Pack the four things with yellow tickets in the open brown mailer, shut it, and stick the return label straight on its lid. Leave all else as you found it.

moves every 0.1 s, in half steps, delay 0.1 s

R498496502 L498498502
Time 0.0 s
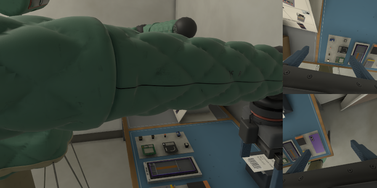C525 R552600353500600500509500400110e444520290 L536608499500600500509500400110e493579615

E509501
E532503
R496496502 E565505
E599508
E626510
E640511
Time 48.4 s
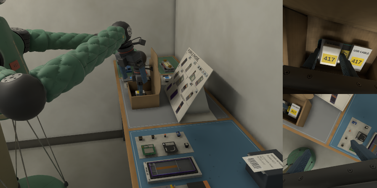C525 R486608514522597510573491433110e417570395 L488665601500600500514500401055e413605702

R499486516489496496500e527470533
R499486516489498496500e523470529
R500486514489498496500e522474526
R500486512489498496500e522480526
R500488510491498496500e518480524
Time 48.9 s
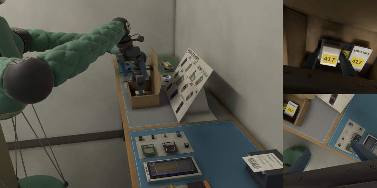C525 R486606517525597501575481436110e421561401 L488665601500600500514500401055e413605702

R498488510492498497500e515484519
R499488508492498497500e515482521
R499490506492498497500e513484519
R499492504494500497500e511488516
R497492504496500497500e510492514
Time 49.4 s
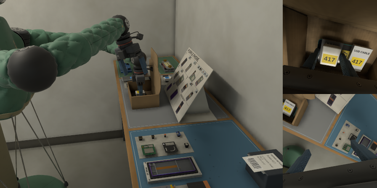C525 R487604519528596495575475439110e423555405 L488665601500600500514500401055e413605702

R497492504496500497500
R497494504
R498494502498500500500
hold
hold
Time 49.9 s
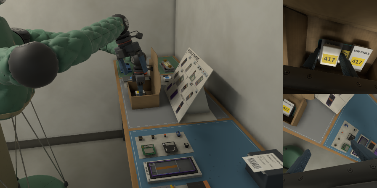C525 R487603520529595492575472439110e424553406 L488665601500600500514500401055e413605702

R498498502
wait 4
R496494501
hold
R496494501
hold
hold
R502496521498492498497 L498476500
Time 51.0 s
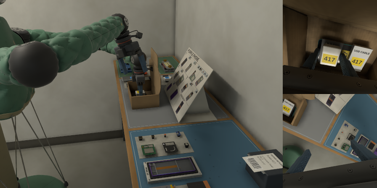C525 R486602520529595492575472439110e424553407 L488665601500600500514500401055e413605702

R506494544495484493490 L498452502
R511490573494476491500e544488561 L497424504498500498500
R516488594492468488493e551482576 L499406508499502496500
R519486607490464488500 L500404522498508487500
R519488607490464486493 L500418536498514479503
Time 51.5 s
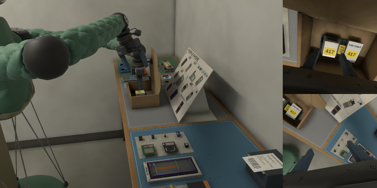C525 R489601533536593494582466453093e431550417 L488652601502600500514500401055e413600704

R519488609492462486500 L500440547497518471500
R519486607492462486493e545492589 L501454549497518469500
R521486607490462486500e541488589 L503462549496518467500
R519486607490464486494e539492590 L503466549496518467500
R518488603492464486500e534498585 L501468551498520467500
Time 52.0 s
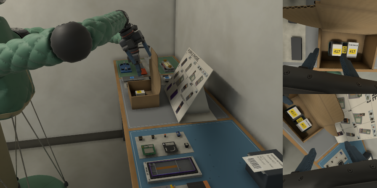C525 R495598561547588499587453486079e442545438 L489637612525597495498495400058e401594717

R518488593494468489497e529500578 L501466549497520469500
R514490570495474491500 L502466545495520469500
R508490548497482493500 L502464545496520467504
R502494523499490496500 L500466547496520467500
R499494506 L500464545496518467500
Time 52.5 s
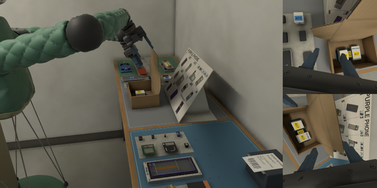C525 R499597583554584507583446511070e448543454 L490629626550585485479495402062e382593730

L500462547496518467500
L498464544498520467500
L499466542497518471500
R498498498 L500472535498514477500
L499484518499508486500
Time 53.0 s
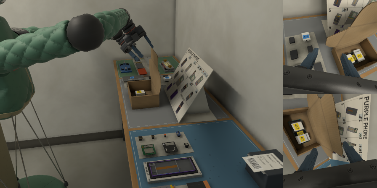C525 R499596584554584508583445512070e448543455 L490620638568568473463501407062e362592740

L499492504
L498496498
hold
hold
hold
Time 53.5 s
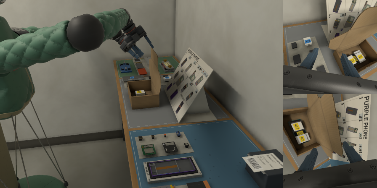C525 R500596584554584508583445512070e448544455 L490619641571563470460503409062e358592741

R496496497 L497496495
R497496495
hold
hold
hold
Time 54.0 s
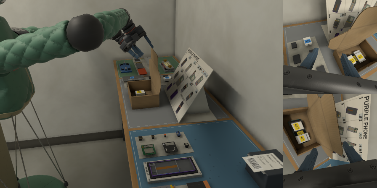C525 R499596584554584508583445512070e448544455 L490619640571563470460503409062e358592741

R514510500
R534524504
R550538507
R556542506500500500468e517534529
R548542505e515532527
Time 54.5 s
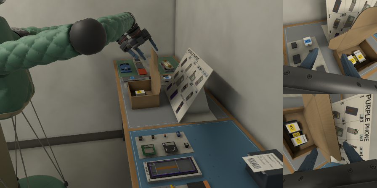C525 R507602585554584508583445512070e450547457 L490619640571563470460503409062e358592741

R530534503500498500460e513530521
R502522498500498498467e508524512
R481508495501500496481e504512503
R469502492e502508500
R467504494500500498490e502508500
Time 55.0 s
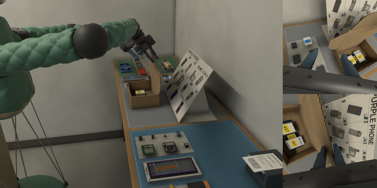C525 R510609586555583508582445513019e451551458 L490618640571563470460503409062e358592741

R468504494500500498490e502510500
R469502494501500496494e501506496
R467502494501500496495e501506496
R467500494501500494500e500504498
R473500493502500488500
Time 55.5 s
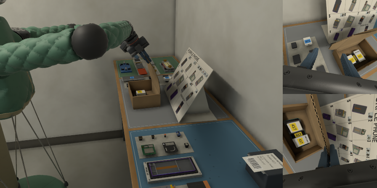C525 R502611585556582508581443513003e450551456 L490619640571563470460503409062e358592741

R483500495504500480500
R489502496505500474500
R491504496506500469500
R491506496505500458500
R491506496507500448500e508524512
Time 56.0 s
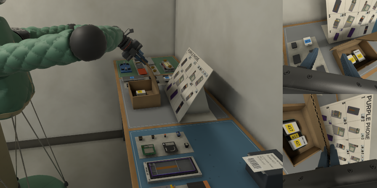C525 R499612584572569511568428510004e450552454 L490619640571563470460503409062e358592741

R490506498509500441500e511530516
R490508498509500437500e515538521
R492510499509500437500e517548529
R494510497509500437500e517548531
R498512498509500437500e518552538
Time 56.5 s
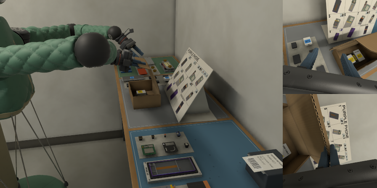C525 R497614584596524514524403504004e452558456 L490619640571563470460503409062e358592741

R498512498509500437500e518552548
R500510498509500437500e517550550
R500512498509500439500e515568541
R500508498507500450500e510582524 Le506498499
R498508498505502462500e506582509
